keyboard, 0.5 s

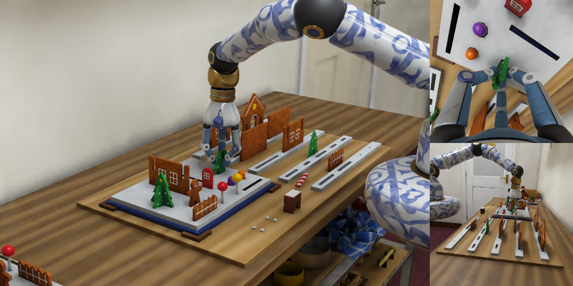R 20 553 1396, -2 100 -9, -81 3 59, 2, tips 0 -14 146, 6 4 145, -5 4 145. Camera 1397, 0 34 94, 100 -1 0

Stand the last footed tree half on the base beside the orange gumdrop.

> a1 f10 s3 i4 l3 x2
